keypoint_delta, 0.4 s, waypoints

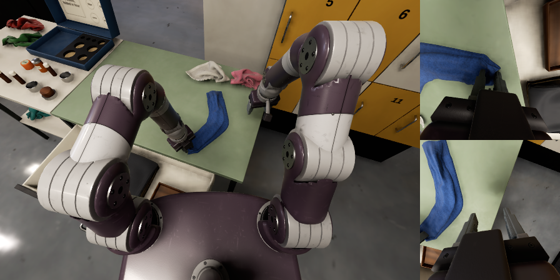R 194 601 492, 0 96 27, 99 -4 13, 60. L -96 720 380, 14 98 12, -76 18 -62, 22. Base. Head 0 60. Camera 862, 0 87 50, 100 0 0

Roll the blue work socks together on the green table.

R502501501498500501498501501 L504505504517497514496500498
